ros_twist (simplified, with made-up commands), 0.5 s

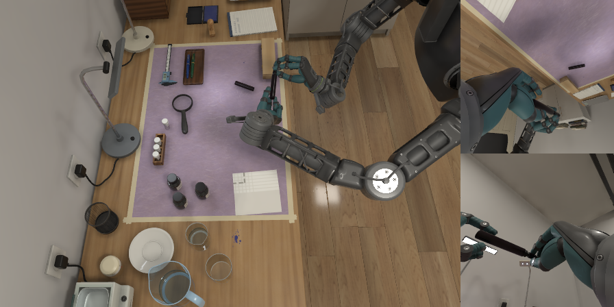R 531 -23 254, 98 -19 0, -4 -21 98, 8, tips 15 34 124, 23 54 126, 7 58 124, -10 43 56. L 560 85 253, -20 -98 -1, 28 -7 96, 35, tips 15 -22 124, 24 -72 126, 6 -72 125, -10 -40 66. Base. Camera 624 813 1243, 6 -47 -88, -100 0 -7

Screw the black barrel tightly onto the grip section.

right_twist: {linear: {x: 0.000, y: 0.000, z: 0.000}, angular: {x: 0.00, y: 0.00, z: 0.00}}
right_gripper: {position: 0.000}
right_thumb: {thumb_x: 0.000, thumb_y: 0.000, thumb_z: 0.000}
right_index: {index_x: 0.000, index_y: 0.000, index_z: 0.000}
right_middle: {middle_x: 0.000, middle_y: 0.000, middle_z: 0.000}
right_ring: {ring_x: 0.000, ring_y: 0.000, ring_z: 0.000}
left_twist: {linear: {x: -0.016, y: -0.005, z: -0.001}, angular: {x: 0.04, y: -0.01, z: 0.10}}
left_gripper: {position: 0.029}
left_thumb: {thumb_x: 0.000, thumb_y: -0.012, thumb_z: 0.000}
left_index: {index_x: 0.000, index_y: 0.012, index_z: 0.000}
left_middle: {middle_x: 0.000, middle_y: 0.009, middle_z: -0.002}
left_ring: {ring_x: 0.000, ring_y: 0.000, ring_z: 0.000}
cmd_vel: {linear: {x: 0.000, y: 0.000}, angular: {z: 0.000}}
